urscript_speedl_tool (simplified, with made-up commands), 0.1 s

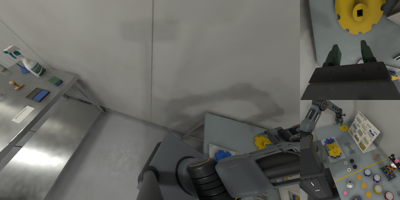R 719 659 111, -1 100 0, 23 0 -97, 55. Base. Camera 1600, 0 86 52, 100 0 0

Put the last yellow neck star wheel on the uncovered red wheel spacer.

speedl(in_tool([0.141, 0.097, 0.034, 0.00, 0.00, 0.00]), a=5)
rq_move(106)
set_base([0.000, 0.000, 0.00])
